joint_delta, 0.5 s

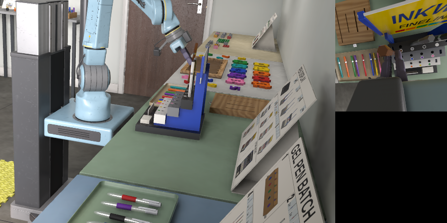R joints 58 -2 28 117 23 43 -66, 471 -157 214, 60 3 -80, 5 -100 0, 8. Torso joints 330. Base. Camera 667 -1574 494, -17 93 -31, 97 21 9

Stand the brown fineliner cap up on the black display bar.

R501523482515631438389492 B500500500
